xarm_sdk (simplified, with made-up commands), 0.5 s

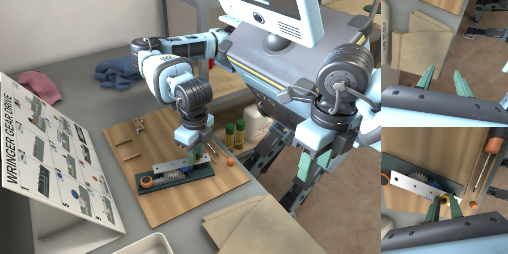R 444 18 870, 0 0 -100, -95 -32 -1, 23. L 361 310 1028, 0 0 -100, -100 0 0, 48. Base. Camera 766 516 1466, -41 -66 -64, -83 56 -4
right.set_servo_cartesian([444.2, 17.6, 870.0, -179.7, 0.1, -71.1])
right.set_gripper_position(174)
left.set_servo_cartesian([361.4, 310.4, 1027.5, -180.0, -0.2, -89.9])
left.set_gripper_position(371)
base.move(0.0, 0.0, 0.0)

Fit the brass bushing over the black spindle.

right.set_servo_cartesian([444.2, 16.6, 868.5, -179.8, -0.1, -71.0])
right.set_gripper_position(99)
left.set_servo_cartesian([363.6, 310.5, 1026.7, -180.1, -0.2, -89.9])
base.move(-0.1, 0.2, 0.0)
